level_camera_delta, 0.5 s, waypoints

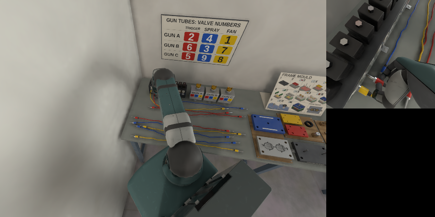R -80 913 779, -59 72 38, 72 68 -16, 1, tips 19 34 106, 19 56 108, 6 45 63. Base. Head -37 55. Camera 953, 0 82 57, 100 0 0

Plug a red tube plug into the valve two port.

R501498516500500500499t503527480i506475479m500499500 B500500500
